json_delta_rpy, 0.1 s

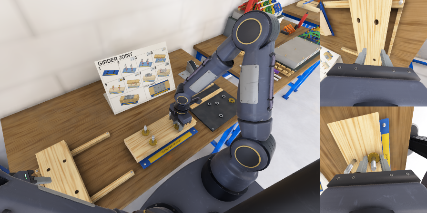R 362 -182 61, 0 0 -100, -100 9 0, 36. L 430 408 98, 12 -42 -90, 5 91 -42, 42. Base. Camera 43 192 760, 51 -41 -76, -59 -80 3

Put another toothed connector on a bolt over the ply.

{"right": {"grip": 0.44}, "left": {"position": {"x": 0.1, "y": 0.3, "z": -0.2}}}
